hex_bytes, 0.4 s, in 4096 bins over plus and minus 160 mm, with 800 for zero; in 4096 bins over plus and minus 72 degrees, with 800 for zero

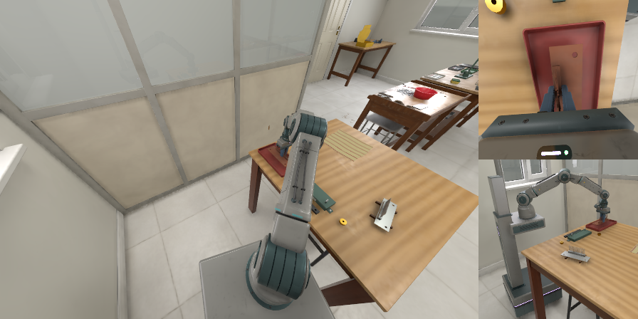R 276 688 723, 0 100 -1, -88 -1 -48, 14. Base. Camera 1514, 0 71 70, 100 0 0

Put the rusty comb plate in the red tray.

8087FE903800800800FFF800800800
